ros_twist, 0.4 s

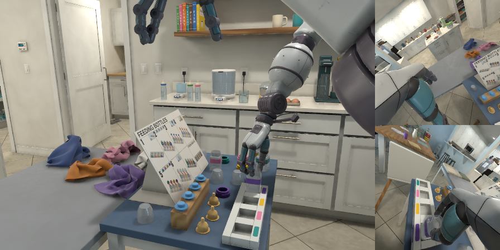R 585 -217 113, 1 1 -100, 55 84 1, 35, tips 22 29 153, 30 84 155, 6 84 155. L 715 213 568, 0 0 -100, -100 0 0, 119, tips 22 14 152, 30 -130 154, 6 -130 154. Base. Camera 529 785 535, 29 -93 -25, -96 -29 -2

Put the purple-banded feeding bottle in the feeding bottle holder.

right_twist: {linear: {x: 0.000, y: 0.000, z: -0.022}, angular: {x: 0.00, y: 0.00, z: 0.00}}
right_gripper: {position: 0.021}
right_thumb: {thumb_x: 0.000, thumb_y: 0.000, thumb_z: 0.000}
right_index: {index_x: 0.000, index_y: 0.000, index_z: 0.000}
right_middle: {middle_x: 0.000, middle_y: 0.000, middle_z: 0.000}
left_twist: {linear: {x: 0.000, y: 0.000, z: 0.000}, angular: {x: 0.00, y: 0.00, z: 0.00}}
left_gripper: {position: 0.119}
left_thumb: {thumb_x: 0.000, thumb_y: 0.000, thumb_z: 0.000}
left_index: {index_x: 0.000, index_y: 0.000, index_z: 0.000}
left_middle: {middle_x: 0.000, middle_y: 0.000, middle_z: 0.000}
cmd_vel: {linear: {x: 0.000, y: 0.000}, angular: {z: 0.000}}
